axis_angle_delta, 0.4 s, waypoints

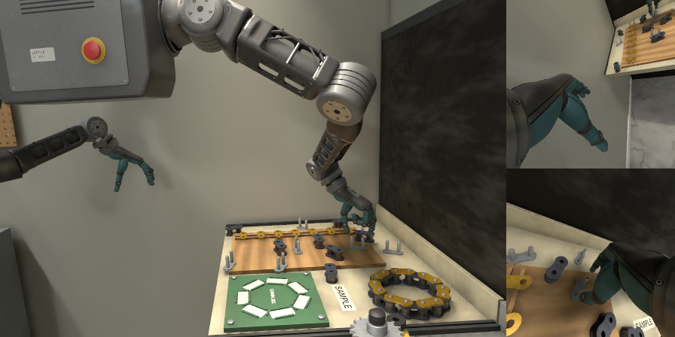R 300 -598 70, 0 0 -100, -32 -95 0, 31, tips 15 15 124, 15 79 125, 6 44 74, -10 40 66. L 352 121 209, -1 -1 -100, -71 71 0, 96, tips 15 12 123, 21 -106 124, 4 -106 125, -13 -107 122. Base. Camera -713 -439 456, 97 14 -18, 14 -99 -5

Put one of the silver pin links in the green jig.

right position: 0.0 0.2 -2.4; rotation: 0.00 0.01 1.00 0.7; gripper: 2.5; thumb: 0.1 0.6 0.0; index: 0.1 -0.5 0.0; middle: 0.0 0.0 -0.1; ring: 0.0 0.0 0.0
left position: 0.0 0.0 0.0; thumb: 0.0 0.0 0.0; index: 0.0 0.0 0.0; middle: 0.0 0.0 0.0; ring: 0.0 0.0 0.0
base: 0.0 0.0 0.0
